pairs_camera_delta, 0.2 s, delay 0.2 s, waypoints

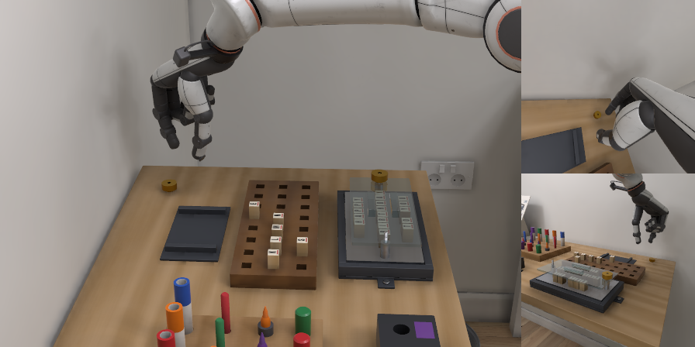R -128 -51 1310, 3 89 46, -72 -30 63, 24, tips 21 34 177, 21 98 178, 9 62 106, -14 57 94, -31 55 85. Base. Camera 642, -2 -90 -44

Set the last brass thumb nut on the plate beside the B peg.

position x=-33 y=+33 z=+57 rotation rx=+0.4 ry=-0.8 rz=+0.8 grip=-1 thumb thumb_x=+0 thumb_y=+0 thumb_z=+0 index index_x=+0 index_y=+0 index_z=+0 middle middle_x=+0 middle_y=+1 middle_z=-1 ring ring_x=+0 ring_y=+0 ring_z=+0 little little_x=+0 little_y=+1 little_z=-1 | base forward=-1 left=+0 turn_left=+0.0
